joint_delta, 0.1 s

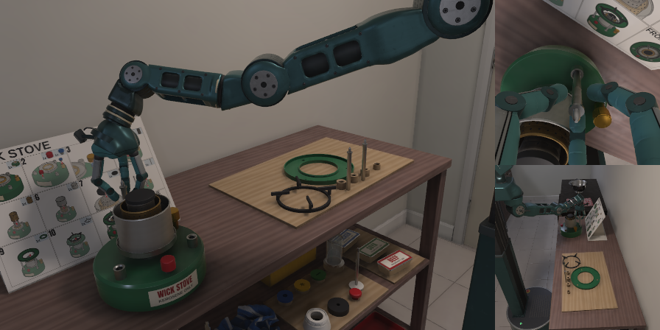R joints -41 64 36 31 -72 128, 526 456 172, 1 1 -100, 0 -100 -1, 26, tips 0 -22 152, 18 11 153, -18 11 152. Torso joints 742. Base. Camera -282 750 557, 72 -57 -39, -64 -77 -6

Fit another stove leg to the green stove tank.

R500500507499495503501t500500500i500500500m500501500 B500500500
